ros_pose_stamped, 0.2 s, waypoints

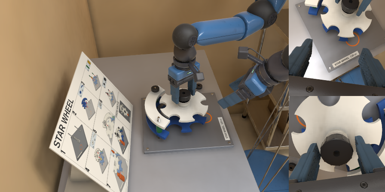R 526 20 979, 0 1 -100, 86 51 0, 61. L 410 133 1063, 52 -37 -77, -59 -81 -2, 80. Base. Camera 656 755 1611, 0 -76 -65, -100 5 -7
right_pose: {position: {x: 0.5256, y: 0.0197, z: 0.9787}, orientation: {x: -0.494, y: -0.869, z: -0.003, w: 0.003}}
right_gripper: {position: 0.0605}
left_pose: {position: {x: 0.4097, y: 0.1332, z: 1.0635}, orientation: {x: 0.893, y: -0.295, z: 0.325, w: 0.098}}
left_gripper: {position: 0.0799}
base: {forward: 0.0000, left: 0.0000, turn_left: 0.000}

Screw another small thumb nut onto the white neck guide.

right_pose: {position: {x: 0.5242, y: 0.0150, z: 1.0044}, orientation: {x: -0.506, y: -0.863, z: -0.006, w: 0.001}}
right_gripper: {position: 0.0635}
left_pose: {position: {x: 0.4048, y: 0.1230, z: 1.0564}, orientation: {x: 0.882, y: -0.340, z: 0.309, w: 0.106}}
base: {forward: -0.0001, left: 0.0000, turn_left: 0.000}
